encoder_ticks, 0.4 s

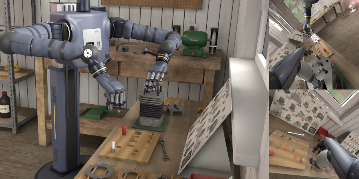R joints 94 66 -98 102 72 -52 31, 585 -319 171, 0 0 -100, 98 20 0, 10, tips 15 29 124, 15 64 125, 7 44 74, -10 40 66, -21 39 60. L joints 78 42 -85 108 88 -41 -6, 500 13 162, 3 -22 -97, -35 91 -22, 96, tips 11 14 121, 22 -114 121, 4 -115 124, -13 -114 119, -36 -121 89. Torso joints 640. Base. Camera 1395 -1183 608, -61 74 -29, 76 65 4
3115,2797,930,3204,2872,1458,2397,10,15,29,124,15,64,125,7,44,74,-10,40,66,-21,39,60,2930,2525,1085,3273,3046,1587,1978,96,11,14,121,22,-114,121,4,-115,124,-13,-114,119,-36,-121,89,640,0,0,2048

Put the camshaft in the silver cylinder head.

3116,2797,930,3203,2873,1457,2397,10,15,28,124,15,64,125,6,44,73,-10,40,66,-22,39,59,2991,2527,1106,3284,3094,1542,1998,96,11,14,121,22,-114,121,4,-116,125,-13,-114,119,-36,-121,89,639,0,0,2048
